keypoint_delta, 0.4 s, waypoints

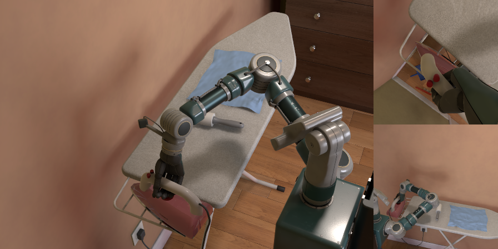R -164 1116 872, -40 50 -77, 15 87 48, 0, tips 17 55 118, 21 65 124, 4 46 123, -12 50 120, -28 60 109. Camera 2094, -5 70 72, 100 6 0

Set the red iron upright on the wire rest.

R499499499497475486507529517t498468505i499519500m499521502r499523502l499516500
